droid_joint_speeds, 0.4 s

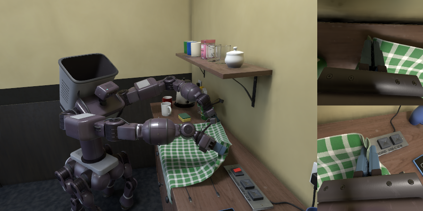R joints 132 29 -85 35 -121 30 20, 1074 12 1000, 88 23 -41, 39 -84 37, 3. L joints -47 132 79 78 78 -64 67, 845 473 919, 41 30 -86, 60 -80 0, 3. Torso joints 64. Camera 1368 -771 1509, -60 73 -33, 79 62 -6

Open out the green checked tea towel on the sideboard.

[0.01, 0.00, 0.01, -0.01, 0.04, 0.01, -0.04, 0.55, 0.02, 0.00, 0.00, 0.00, 0.01, -0.02, -0.02, 0.45, 0.000]
